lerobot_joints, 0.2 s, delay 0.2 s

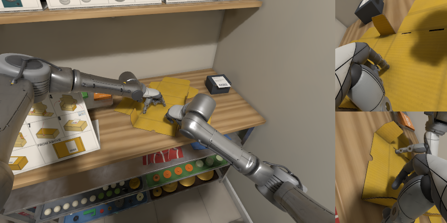R joints 37 20 -45 116 26 -84 6, 589 3 56, 23 -13 -97, 54 84 1, 24, tips 15 23 122, 17 79 123, 6 47 81, -11 43 71. L joints 80 46 -100 86 90 -22 3, 738 130 14, 2 -1 -100, -60 80 -2, 76, tips 8 14 131, 16 -110 135, 6 -47 80, -10 -43 72. Torso joints 744. Base. Head 5 44. Camera 132 7 587, 71 6 -70, 9 -100 0
{"right_j1.pos": 37.0, "right_j2.pos": 19.9, "right_j3.pos": -45.2, "right_j4.pos": 116.0, "right_j5.pos": 25.6, "right_j6.pos": -84.1, "right_j7.pos": 5.9, "right_grip.pos": 23, "right_thumb_x.pos": 15.1, "right_thumb_y.pos": 22.5, "right_thumb_z.pos": 122.2, "right_index_x.pos": 16.8, "right_index_y.pos": 78.5, "right_index_z.pos": 123.4, "right_middle_x.pos": 6.5, "right_middle_y.pos": 47.1, "right_middle_z.pos": 80.7, "right_ring_x.pos": -10.7, "right_ring_y.pos": 43.4, "right_ring_z.pos": 71.2, "left_j1.pos": 80.5, "left_j2.pos": 46.4, "left_j3.pos": -100.4, "left_j4.pos": 85.6, "left_j5.pos": 90.3, "left_j6.pos": -22.1, "left_j7.pos": 3.0, "left_grip.pos": 73, "left_thumb_x.pos": 8.3, "left_thumb_y.pos": 13.7, "left_thumb_z.pos": 131.5, "left_index_x.pos": 16.4, "left_index_y.pos": -109.5, "left_index_z.pos": 135.1, "left_middle_x.pos": 6.5, "left_middle_y.pos": -47.2, "left_middle_z.pos": 80.4, "left_ring_x.pos": -10.4, "left_ring_y.pos": -43.4, "left_ring_z.pos": 71.5, "t1.pos": 744.0, "forward.pos": 0.0, "left.pos": 0.0, "turn_left.pos": 0.0, "pan.pos": 5.1, "tilt.pos": 44.1}

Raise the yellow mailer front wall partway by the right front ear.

{"right_j1.pos": 37.3, "right_j2.pos": 19.8, "right_j3.pos": -45.1, "right_j4.pos": 115.5, "right_j5.pos": 26.0, "right_j6.pos": -84.2, "right_j7.pos": 5.8, "right_grip.pos": 14, "right_thumb_x.pos": 16.4, "right_thumb_y.pos": 29.4, "right_thumb_z.pos": 122.2, "right_index_x.pos": 18.1, "right_index_y.pos": 71.4, "right_index_z.pos": 123.4, "right_middle_x.pos": 6.5, "right_middle_y.pos": 46.4, "right_middle_z.pos": 80.4, "right_ring_x.pos": -10.7, "right_ring_y.pos": 43.4, "right_ring_z.pos": 70.5, "left_j1.pos": 79.2, "left_j2.pos": 45.5, "left_j3.pos": -100.5, "left_j4.pos": 84.3, "left_j5.pos": 91.2, "left_j6.pos": -22.1, "left_j7.pos": 1.7, "left_grip.pos": 59, "left_thumb_x.pos": 9.3, "left_thumb_y.pos": 5.7, "left_thumb_z.pos": 133.6, "left_index_x.pos": 17.2, "left_index_y.pos": -98.6, "left_index_z.pos": 137.1, "left_middle_x.pos": 6.5, "left_middle_y.pos": -46.8, "left_middle_z.pos": 80.4, "left_ring_x.pos": -10.9, "left_ring_y.pos": -43.2, "left_ring_z.pos": 71.4, "t1.pos": 742.9, "forward.pos": 0.0, "left.pos": 0.1, "turn_left.pos": 0.0, "pan.pos": 5.1, "tilt.pos": 44.1}
